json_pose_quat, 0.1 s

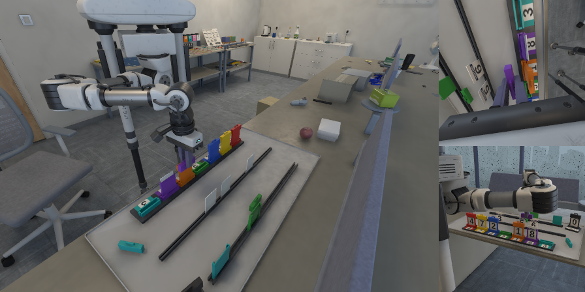R 645 -22 150, 0 1 -100, -89 -45 0, 13. Base. Camera 1147 -172 567, -73 39 -56, 46 89 2
{"arm": {"position": [0.645, -0.022, 0.150], "rotation": [0.001, -0.852, 0.524, 0.003], "gripper": 0.013}, "base": [0.000, 0.000, 0.000]}

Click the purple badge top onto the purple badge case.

{"arm": {"position": [0.632, -0.065, 0.150], "rotation": [0.000, -0.843, 0.538, 0.005], "gripper": 0.000}}
